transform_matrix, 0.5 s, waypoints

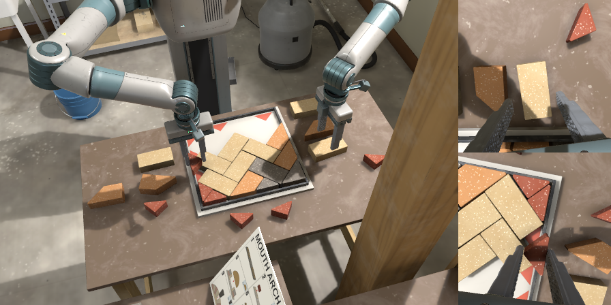R 566 -127 915, 0 0 -100, 4 -100 0, 38. L 585 292 898, 0 0 -100, 99 13 0, 72. Base. Camera 1407 -165 1980, -61 10 -78, 24 97 -6
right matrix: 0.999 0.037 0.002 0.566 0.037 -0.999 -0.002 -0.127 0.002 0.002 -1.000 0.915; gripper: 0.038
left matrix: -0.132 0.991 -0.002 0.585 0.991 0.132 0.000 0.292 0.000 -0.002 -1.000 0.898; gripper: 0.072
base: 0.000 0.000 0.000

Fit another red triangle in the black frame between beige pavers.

right matrix: 1.000 0.010 0.004 0.573 0.010 -1.000 0.001 -0.125 0.004 -0.001 -1.000 0.914; gripper: 0.028
left matrix: -0.120 0.993 -0.002 0.586 0.993 0.120 0.005 0.298 0.005 -0.001 -1.000 0.898
